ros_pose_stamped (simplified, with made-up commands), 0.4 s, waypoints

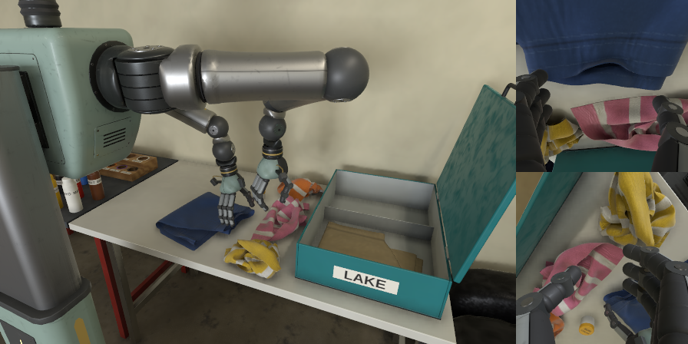R 400 -351 174, 1 -1 -100, -71 70 -1, 48, tips 0 -34 145, 23 32 147, 0 32 147, -23 32 147. L 466 -198 61, -1 -23 -97, 98 -21 4, 122, tips 0 71 146, 23 -68 147, 0 -69 147, -23 -69 147. Base. Camera -393 -661 648, 83 38 -41, 41 -91 -1
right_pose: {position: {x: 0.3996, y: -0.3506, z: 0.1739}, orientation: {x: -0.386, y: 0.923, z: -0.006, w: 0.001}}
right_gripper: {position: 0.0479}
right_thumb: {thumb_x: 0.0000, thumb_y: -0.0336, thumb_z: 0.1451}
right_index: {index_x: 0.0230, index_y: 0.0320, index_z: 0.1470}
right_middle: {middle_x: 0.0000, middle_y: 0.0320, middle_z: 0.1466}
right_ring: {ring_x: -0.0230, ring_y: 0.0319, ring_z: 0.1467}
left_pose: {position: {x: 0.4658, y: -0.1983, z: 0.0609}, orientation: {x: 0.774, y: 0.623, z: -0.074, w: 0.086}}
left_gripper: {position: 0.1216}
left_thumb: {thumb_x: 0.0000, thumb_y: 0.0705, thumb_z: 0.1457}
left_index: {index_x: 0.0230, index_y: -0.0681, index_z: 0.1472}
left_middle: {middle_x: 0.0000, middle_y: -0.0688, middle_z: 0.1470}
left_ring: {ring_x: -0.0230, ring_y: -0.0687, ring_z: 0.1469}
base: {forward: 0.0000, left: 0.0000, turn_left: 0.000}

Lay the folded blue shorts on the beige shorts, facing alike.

right_pose: {position: {x: 0.3862, y: -0.3124, z: 0.1711}, orientation: {x: -0.343, y: 0.939, z: -0.005, w: 0.001}}
right_gripper: {position: 0.0498}
right_thumb: {thumb_x: 0.0000, thumb_y: -0.0348, thumb_z: 0.1452}
right_index: {index_x: 0.0230, index_y: 0.0328, index_z: 0.1470}
right_middle: {middle_x: 0.0000, middle_y: 0.0327, middle_z: 0.1467}
right_ring: {ring_x: -0.0230, ring_y: 0.0326, ring_z: 0.1467}
left_pose: {position: {x: 0.4806, y: -0.1645, z: 0.0980}, orientation: {x: 0.854, y: 0.513, z: -0.048, w: 0.070}}
left_gripper: {position: 0.0934}
left_thumb: {thumb_x: 0.0000, thumb_y: 0.0577, thumb_z: 0.1457}
left_index: {index_x: 0.0230, index_y: -0.0515, index_z: 0.1471}
left_middle: {middle_x: 0.0000, middle_y: -0.0517, middle_z: 0.1470}
left_ring: {ring_x: -0.0230, ring_y: -0.0509, ring_z: 0.1468}
base: {forward: 0.0001, left: 0.0000, turn_left: 0.000}
